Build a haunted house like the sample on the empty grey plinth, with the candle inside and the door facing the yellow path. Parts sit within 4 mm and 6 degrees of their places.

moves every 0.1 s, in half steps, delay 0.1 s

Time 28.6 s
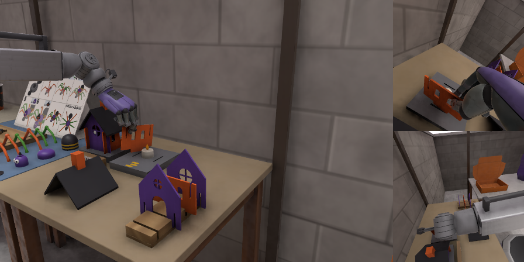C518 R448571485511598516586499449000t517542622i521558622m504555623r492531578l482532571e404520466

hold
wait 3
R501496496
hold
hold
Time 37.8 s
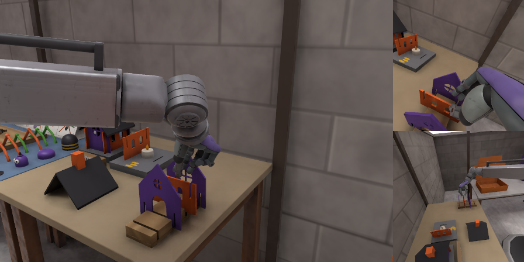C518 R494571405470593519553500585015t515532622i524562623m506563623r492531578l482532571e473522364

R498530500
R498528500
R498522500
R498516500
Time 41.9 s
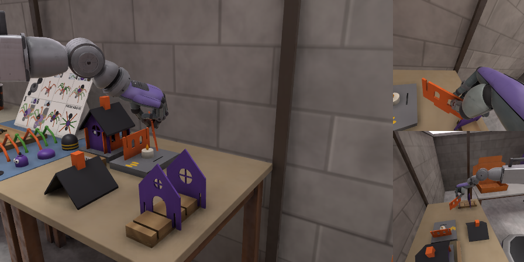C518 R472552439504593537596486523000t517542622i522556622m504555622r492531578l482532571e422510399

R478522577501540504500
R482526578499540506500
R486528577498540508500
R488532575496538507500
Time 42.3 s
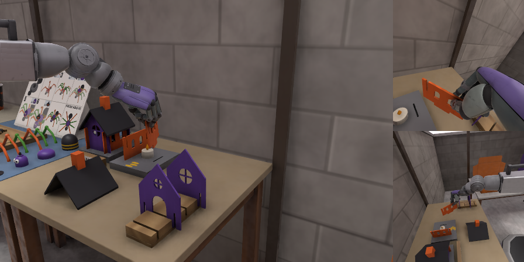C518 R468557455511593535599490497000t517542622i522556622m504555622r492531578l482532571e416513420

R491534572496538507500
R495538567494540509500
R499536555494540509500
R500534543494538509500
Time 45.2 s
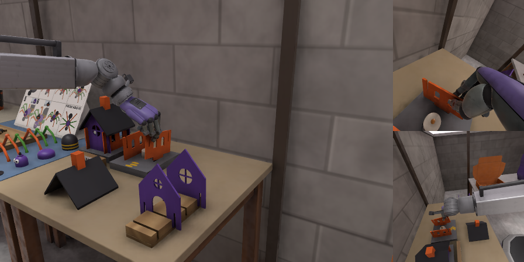C518 R467574474511596524591500458000t517542622i522556622m504555622r492531578l482532571e419523451

R499504498505500497500
R496504493507500496500
R494506490510500494500
R494508490512500493500
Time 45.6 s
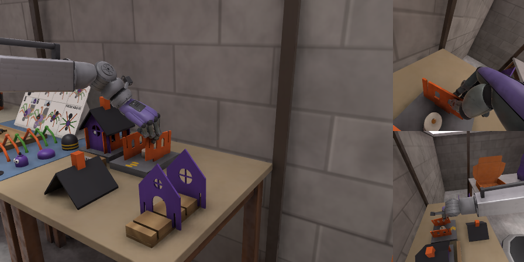C518 R467576473513595528591500458000t517542622i522556622m504555622r492531578l482532571e418526448

R494508490512500493500
R494508490510500494500
R496508491507500496500
hold
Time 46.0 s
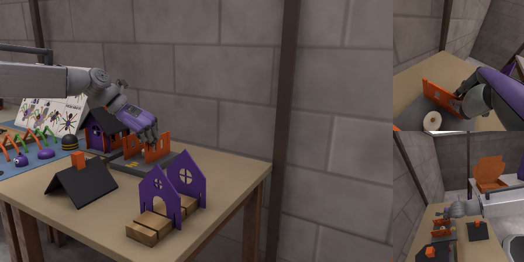C518 R466578472517592535591499458000t517542622i522556622m504555622r492531578l482532571e415529444

R499500498
hold
hold
Rt499502499m500498500
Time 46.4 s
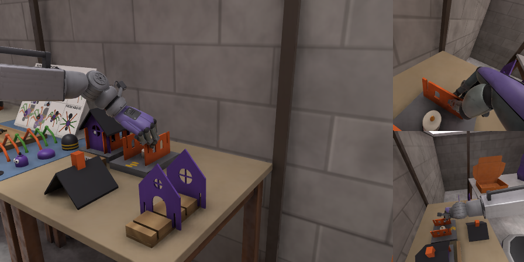C518 R466578472518592535591499458000t517542622i522556622m504555622r492531578l482532571e415529444

Rt500501499i500497499m500499500
Rt500501500i500501500m500500499
Rt500501500m500501500
Rm500501500
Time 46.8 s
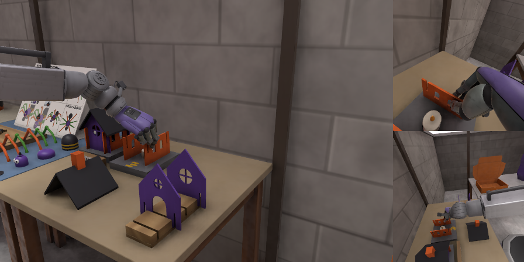C518 R466578472518592535591499458002t516540623i522557622m504556622r492531578l482532571e415529444

Rt500500499i500501500m500501500
Rt500499499i500502500m500502499
Rt500494499i500506501m500506500
Rt499492500i501506501m501506501
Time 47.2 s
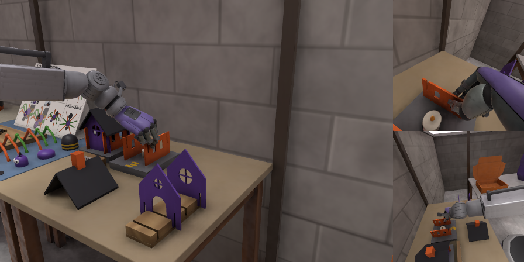C518 R466578472518592535591499458004t516539622i522559622m504558622r492531578l482532571e415529444

Rt499494500m502504501
Ri501501500m502501500
Ri501499500m501500500
R500494498i501498500
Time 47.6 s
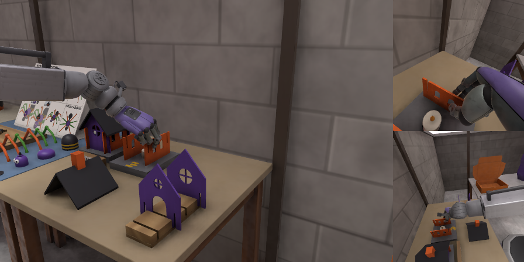C518 R466578472518592535591499458016t516533622i523564623m506563623r492531578l482532571e415529444

R500488498
R499482498
R499474498
R499466498502500499500
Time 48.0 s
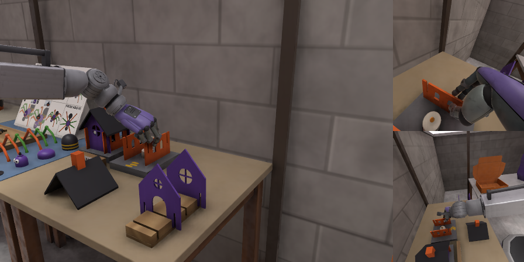C518 R466576472518592535591499458015t516532622i524562623m506563623r492531578l482532571e415527443

R502462492503498497500
R506460483502492492500
R513462472497486487500
R516468465494480482500
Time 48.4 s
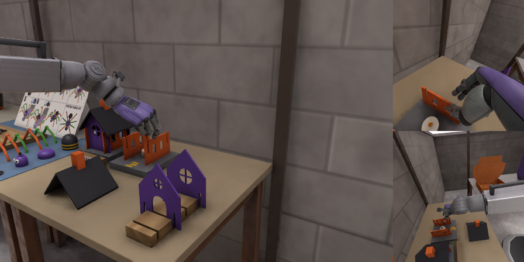C518 R467569470520591537592496461015t516532622i524562623m506563623r492531578l482532571e414522439

R519472461490474481500
R520476458488472483500
R520478458486472482500
R521482456486472482500
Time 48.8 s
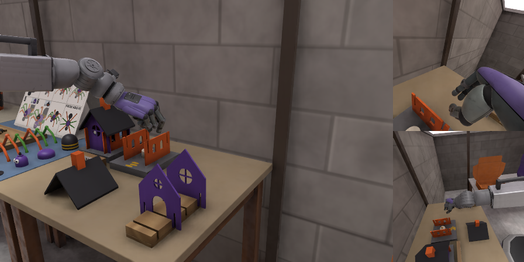C518 R471563462524591534596482479015t516532622i524562623m506563623r492531578l482532571e415521428

R521482456485472484500
R523482456483474484500
R522484458481474483500
R523486456481474485500
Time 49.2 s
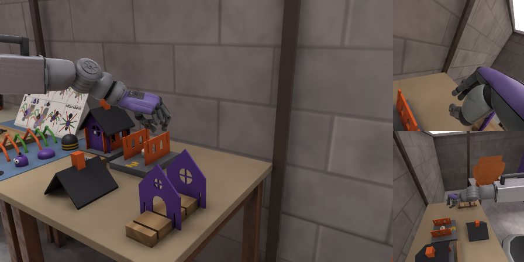C518 R475560454528591529596472497015t516532622i524562623m506563623r492531578l482532571e417520420

R521486456480474487500
R523486456480474489500
R523486456478474489500
R523486456478474491500
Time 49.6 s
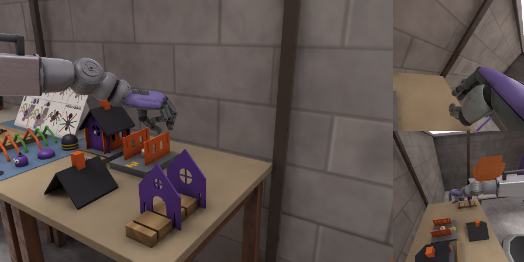C518 R480558444532592521590464522015t516532622i524562623m506563623r492531578l482532571e421518407

R522488458475474492500
R523488456475474492500
R523490456475474494500
R523490456474472496500
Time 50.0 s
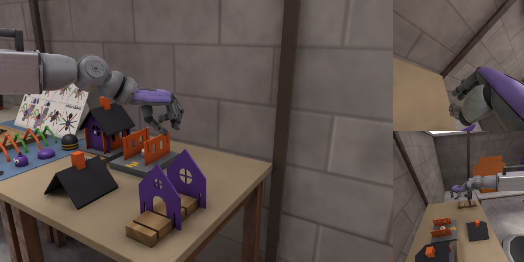C518 R485556435534593511582464544015t516532622i524562623m506563623r492531578l482532571e427515399

R523492456472472497500
R523494456472472497500
R522496460472472497500
R519498463473472500500
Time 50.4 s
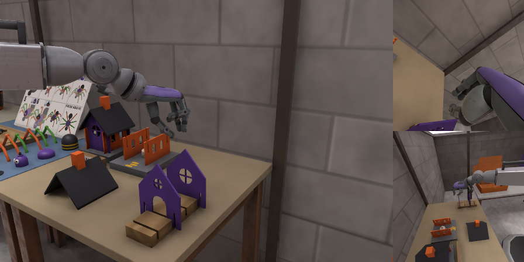C518 R490555426535594500571473565015t516532622i524562623m506563623r492531578l482532571e434512392

R516502469473472502500
R512506476472472504500
R508508485476476505500
R504506493482484506500
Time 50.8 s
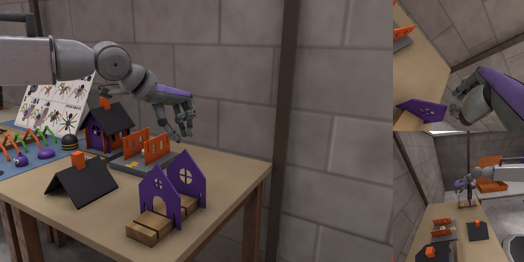C518 R493556420535593489557488581015t516532622i524562623m506563623r492531578l482532571e441509390

R503504497488492507500
R500500498493496504500
hold
hold
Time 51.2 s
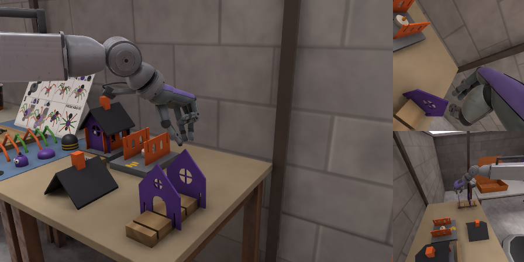C518 R493557419532593484552497585015t516532622i524562623m506563623r492531578l482532571e443508390

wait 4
R498500501
hold
hold
hold
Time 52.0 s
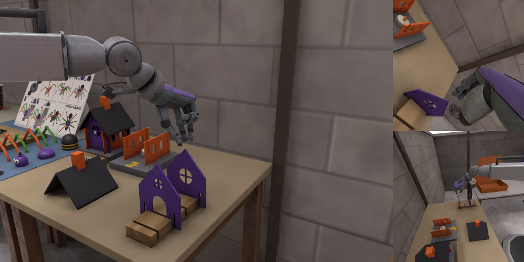C518 R493557420532593484552497585015t516532622i524562623m506563623r492531578l482532571e443508391

R498508500
R498522500
R500534500
R500538500
R498536500
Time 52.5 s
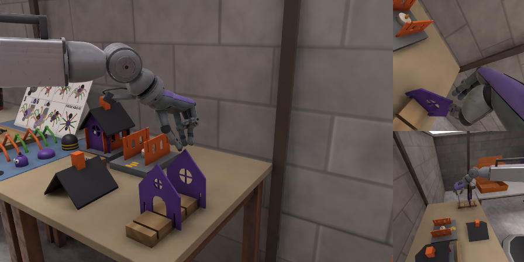C518 R493562420532593484552497585015t516532622i524562623m506563623r492531578l482532571e443513391

R498530500
R498520500
R498514500
hold
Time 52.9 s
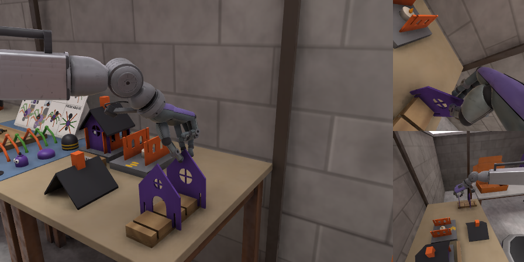C518 R493567420532593484552497585015t516532622i524562623m506563623r492531578l482532571e443517391

hold
hold
R500498500
Rt500506500i498496499m498497500
Rt501509499i498492498
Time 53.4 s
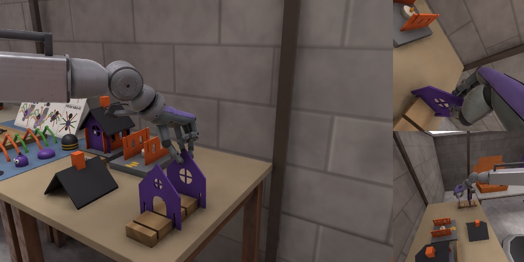C518 R493568420532593484552497585013t516533622i523561623m506562623r492531578l482532571e443518391

R498498500t501510499i498492498m499496500
Ri499494498m499496500
Rt500507499i499494499m500496500
Rt501509497i498494498m500495499
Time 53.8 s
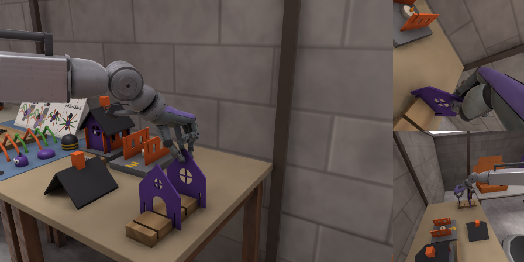C518 R493568420532593484552497585001t516540622i522556621m504557623r492531578l482532571e443518391

Rt501512495m500495498
Rt501513495i499492498m500493498
Rt501514494m500493497
Rt502515494
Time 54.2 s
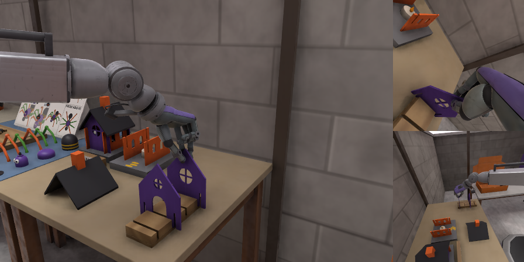C518 R493568420532593484552497585000t515541622i520555621m503556623r492531578l482532571e443518391

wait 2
R498492500
R498486500
R498474500
R498464500
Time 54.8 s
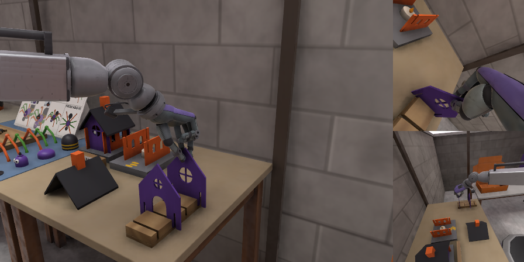C518 R493567420532593484552497585000t516541622i520555621m503556623r492531578l482532571e443516391

R498450501
R496438507500500498500
R488430524503500497500
R481428545503500495500
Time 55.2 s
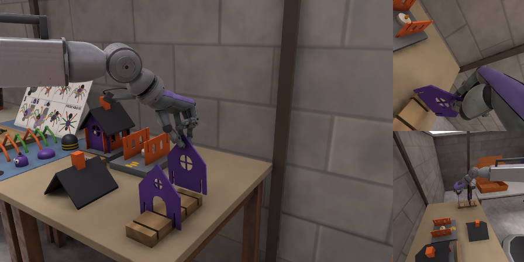C518 R493556421533593484552496585000t516541622i520556621m503555623r492531578l482532571e442507392

R472432567503500495500
R466438584503498497500
R461452596503498497500
R462460602
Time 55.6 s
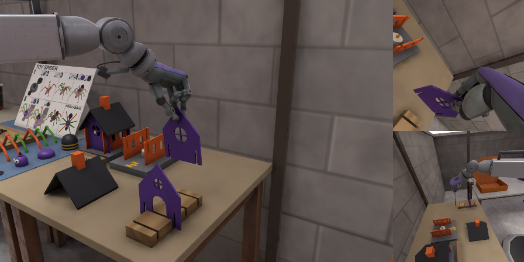C518 R487543435535593486552493585000t516541622i520556621m503555623r492531578l482532571e436497405

R458470607502498499500
R459478605
R456486607
R458492609
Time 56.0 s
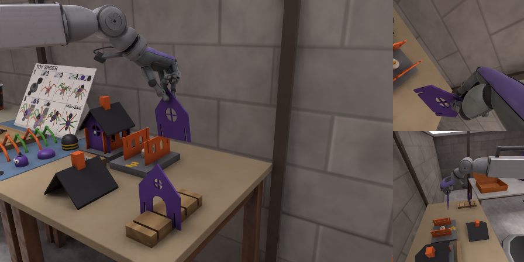C518 R480538456536592487551492586000t516541622i520556621m503555623r492531578l482532571e430494423

R458498609500498500500
R459504605500498502500
R460508600500498502500
R464512590499498504500
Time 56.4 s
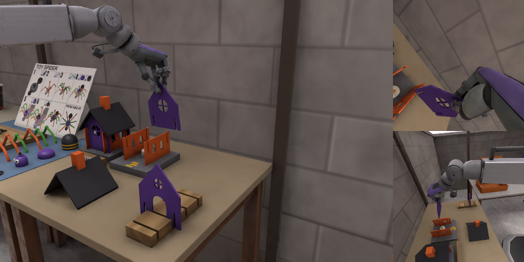C518 R472539478536593487551493586000t516541622i520556621m503555623r492531578l482532571e425494443

R470514573497498503500
R479514555497498503500
R485512536499498504500
R492510519
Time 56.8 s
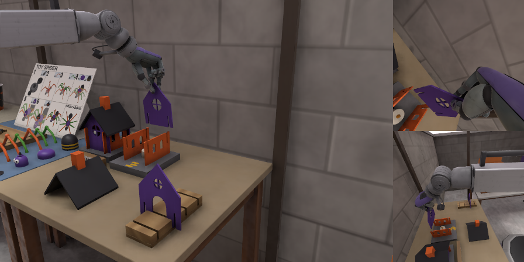C518 R467542493534593485550496587000t516541622i520556621m503555623r492531578l482532571e423496455

R497504505
R498500500500500500500
hold
hold
hold
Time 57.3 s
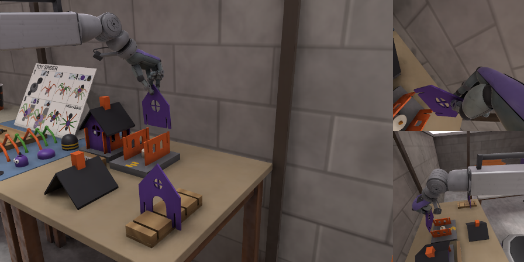C518 R466543494533593485549496587000t516541622i520556621m503555623r492531578l482532571e423496456

hold
R499496496
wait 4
R500498498495496503500
R500500500492492508500
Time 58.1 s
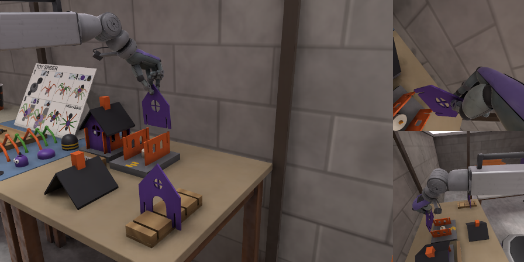C518 R466543494532593485549497587000t516541622i520556621m503555623r492531578l482532571e423496456

R500502500
R499502498497496503500
R499504498
R500506498
